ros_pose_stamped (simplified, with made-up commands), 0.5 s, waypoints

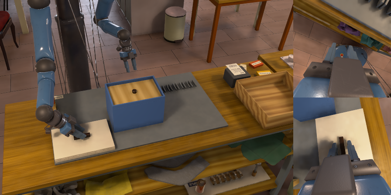R 669 -287 71, 17 62 -77, 97 -26 0, 34. L 287 215 32, 39 0 -92, 0 -100 0, 40. Base. Camera 1709 -607 1200, -63 42 -65, 54 84 2
right_pose: {position: {x: 0.6685, y: -0.2871, z: 0.0706}, orientation: {x: -0.745, y: -0.572, z: -0.272, w: 0.207}}
right_gripper: {position: 0.0337}
left_pose: {position: {x: 0.2868, y: 0.2154, z: 0.0316}, orientation: {x: 0.980, y: 0.001, z: 0.199, w: 0.002}}
left_gripper: {position: 0.0396}
base: {forward: 0.0000, left: 0.0000, turn_left: 0.000}

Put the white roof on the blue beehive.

right_pose: {position: {x: 0.6686, y: -0.2877, z: 0.0580}, orientation: {x: -0.748, y: -0.569, z: -0.273, w: 0.205}}
right_gripper: {position: 0.0028}
left_pose: {position: {x: 0.2867, y: 0.2154, z: 0.0317}, orientation: {x: 0.980, y: 0.001, z: 0.199, w: 0.002}}
base: {forward: -0.0002, left: -0.0001, turn_left: 0.000}
